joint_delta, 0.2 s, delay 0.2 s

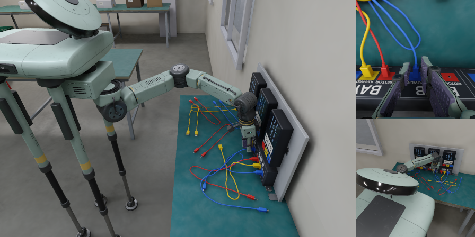R joints -45 100 93 85 -92 -81 -49, 852 27 54, 20 3 -98, -15 99 0, 21. Torso joints 618. Base. Camera 673 -767 777, -15 79 -59, 99 17 -2

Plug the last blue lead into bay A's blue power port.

R479517486525492481443500 B500500500
